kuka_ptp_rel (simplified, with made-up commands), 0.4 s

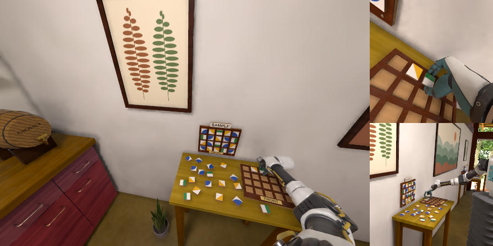R joints 4 57 53 52 -37 14, 340 -749 31, 0 0 -100, 76 -65 0, 40, tips 15 21 124, 23 75 125, 6 75 126, -10 43 56, -22 41 51. Torso joints 454. Base. Camera 71 -46 730, 77 -37 -52, -43 -90 0

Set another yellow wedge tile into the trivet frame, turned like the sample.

PTP_REL {A1 -6.27, A2 4.22, A3 7.39, A4 1.11, A5 -0.78, A6 6.73}
GRIP(43.5)
SET_thumb({thumb_x -0.1, thumb_y -2.6, thumb_z 0.0})
SET_index({index_x 0.0, index_y 2.5, index_z 0.0})
SET_middle({middle_x 0.0, middle_y 1.9, middle_z 0.0})
SET_ring({ring_x 0.1, ring_y -1.7, ring_z 5.9})
SET_little({little_x 0.8, little_y -1.0, little_z 4.5})
